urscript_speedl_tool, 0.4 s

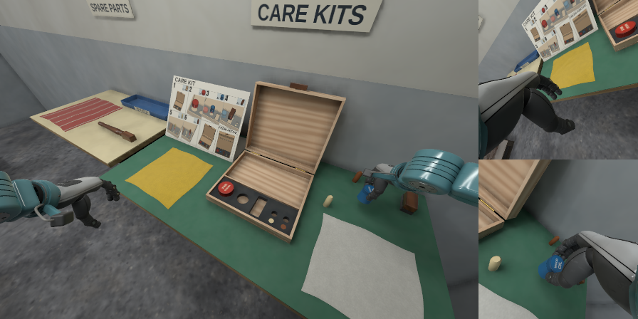R 406 436 328, 0 100 1, 50 -1 86, 32, tips 16 24 124, 25 71 125, 6 71 125. L -351 401 244, 0 100 0, 0 0 -100, 61, tips 15 -9 124, 24 -85 125, 6 -85 125. Base. Head 0 43. Camera 1335, 0 68 74, 100 0 0

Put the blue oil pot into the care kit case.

speedl(in_tool([0.189, -0.094, -0.033, 0.00, 0.00, 0.00]), a=5) # right
rq_move(209) # right
set_thumb([0.000, 0.000, 0.000]) # right
set_index([0.000, 0.000, 0.000]) # right
set_middle([0.000, 0.000, 0.000]) # right
speedl(in_tool([0.000, 0.000, 0.000, 0.00, 0.00, 0.00]), a=5) # left
rq_move(91) # left
set_thumb([0.000, 0.000, 0.000]) # left
set_index([0.000, 0.000, 0.000]) # left
set_middle([0.000, 0.000, 0.000]) # left
set_base([0.000, 0.000, 0.000])
set_head([0.00, 0.00])
